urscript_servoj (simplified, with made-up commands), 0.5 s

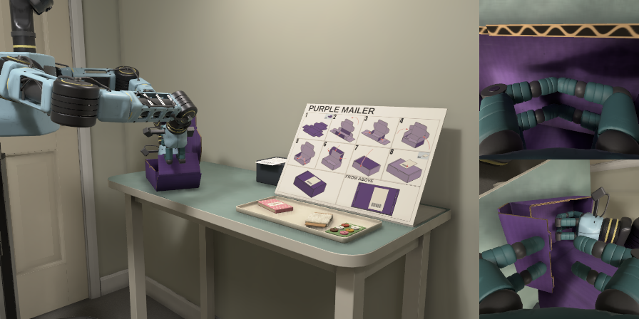R joints 71 58 -79 101 122 -61 -66, 459 -107 919, -8 75 -66, -7 66 75, 30, tips 18 -23 109, 19 23 109, -19 23 109, -19 -24 109. L joints 93 21 -117 91 97 -52 -18, 466 19 793, 2 -21 -98, -10 97 -21, 0, tips 19 3 106, 19 -6 107, -19 -5 107, -19 4 106. Torso joints 651. Base. Camera 345 -1423 1126, 24 95 -17, 97 -25 0
right: servoj([1.2326, 1.0078, -1.3727, 1.7570, 2.1369, -1.0726, -1.1603])
right: rq_move(187)
right: set_thumb([0.018, -0.023, 0.109])
right: set_index([0.019, 0.023, 0.109])
right: set_middle([-0.019, 0.023, 0.109])
right: set_ring([-0.019, -0.024, 0.109])
left: servoj([1.6250, 0.3687, -2.0421, 1.5931, 1.6853, -0.9156, -0.3065])
left: rq_move(255)
left: set_thumb([0.019, 0.003, 0.106])
left: set_index([0.019, -0.006, 0.107])
left: set_middle([-0.019, -0.005, 0.107])
left: set_ring([-0.019, 0.004, 0.106])
set_torso([0.651])
set_base([0.000, 0.000, 0.0000])

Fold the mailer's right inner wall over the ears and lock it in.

right: servoj([1.2109, 1.0144, -1.3457, 1.7515, 2.1431, -1.0845, -1.1717])
right: rq_move(177)
right: set_thumb([0.018, -0.026, 0.111])
right: set_index([0.019, 0.026, 0.111])
right: set_middle([-0.019, 0.026, 0.111])
right: set_ring([-0.019, -0.027, 0.111])
left: servoj([1.6172, 0.3673, -2.0480, 1.5882, 1.6797, -0.9093, -0.3069])
left: set_thumb([0.019, -0.007, 0.098])
left: set_index([0.019, 0.012, 0.091])
left: set_middle([-0.019, 0.013, 0.092])
left: set_ring([-0.019, -0.012, 0.092])
set_base([0.000, 0.000, -0.0002])
